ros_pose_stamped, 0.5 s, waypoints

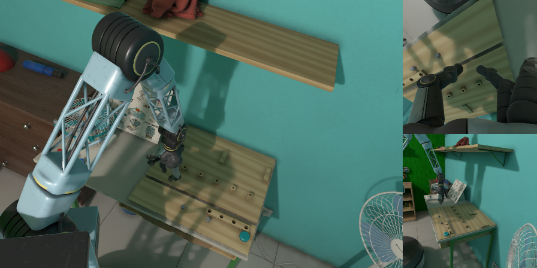R 413 -372 138, 1 1 -100, 89 45 2, 30, tips 0 -28 175, 30 119 162, 0 25 178, -30 123 159. Camera -314 -244 1151, 67 -22 -71, -18 -97 14
pose: {position: {x: 0.4134, y: -0.3722, z: 0.1379}, orientation: {x: 0.525, y: 0.851, z: 0.008, w: 0.002}}
gripper: {position: 0.0297}
thumb: {thumb_x: 0.0000, thumb_y: -0.0277, thumb_z: 0.1754}
index: {index_x: 0.0303, index_y: 0.1186, index_z: 0.1623}
middle: {middle_x: 0.0000, middle_y: 0.0254, middle_z: 0.1778}
ring: {ring_x: -0.0303, ring_y: 0.1229, ring_z: 0.1587}

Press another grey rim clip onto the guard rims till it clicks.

pose: {position: {x: 0.3128, y: -0.4350, z: 0.0650}, orientation: {x: 0.480, y: 0.877, z: 0.005, w: 0.000}}
gripper: {position: 0.0299}
thumb: {thumb_x: 0.0000, thumb_y: -0.0278, thumb_z: 0.1754}
index: {index_x: 0.0303, index_y: 0.1245, index_z: 0.1570}
middle: {middle_x: 0.0000, middle_y: 0.0250, middle_z: 0.1779}
ring: {ring_x: -0.0303, ring_y: 0.1245, ring_z: 0.1576}
